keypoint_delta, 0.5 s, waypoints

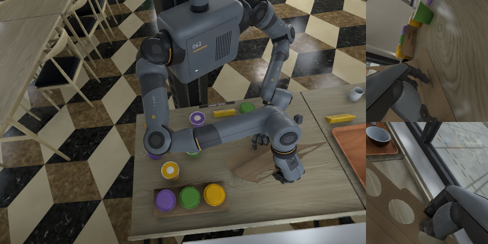R 258 684 230, -12 97 22, 55 25 -80, 0, tips 17 38 124, 24 53 125, 6 52 123, -13 49 121. L 287 862 416, 20 89 -40, 84 6 54, 54, tips 16 1 124, 28 -95 125, 6 -44 74, -13 -40 66. Base. Camera 881, -9 83 54, 99 11 0

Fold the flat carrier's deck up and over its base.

R500500500498499504503502497t502512496i499492497m500499500r500497499 L501506500503500502495498497t504503500i500499500m500500500r500500500 B500500500
